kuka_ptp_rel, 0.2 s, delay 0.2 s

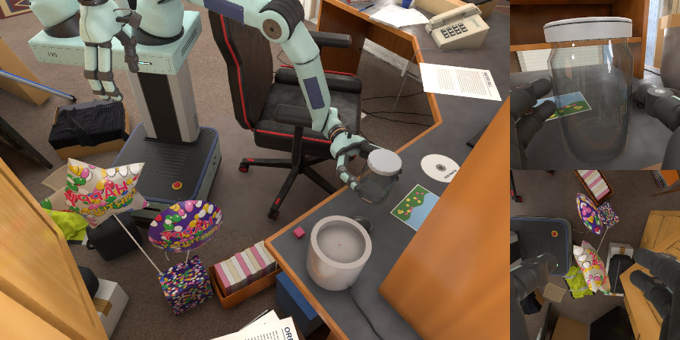R joints -58 57 -13 67 -27 86 26, 481 260 337, 0 0 -100, 100 -2 0, 94, tips 0 -59 177, 15 57 178, -15 57 178. L joints 66 70 -18 73 116 97 -101, 447 909 65, 84 54 1, 54 -84 0, 103, tips 0 64 177, 15 -62 178, -15 -62 178. Torso joints 533. Camera 1096 691 780, -65 -12 -75, -18 98 -1

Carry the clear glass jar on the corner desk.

R: PTP_REL {A1 -2.38, A2 0.81, A3 -4.88, A4 0.08, A5 4.19, A6 0.14, A7 18.13}
L: PTP_REL {A1 -0.23, A2 0.92, A3 0.36, A4 -2.98, A5 1.22, A6 -2.76, A7 1.90}
L: GRIP(77.7)
L: SET_thumb({thumb_x 0.0, thumb_y -3.2, thumb_z -0.1})
L: SET_index({index_x 0.0, index_y 6.7, index_z 0.0})
L: SET_middle({middle_x 0.0, middle_y 6.7, middle_z 0.0})
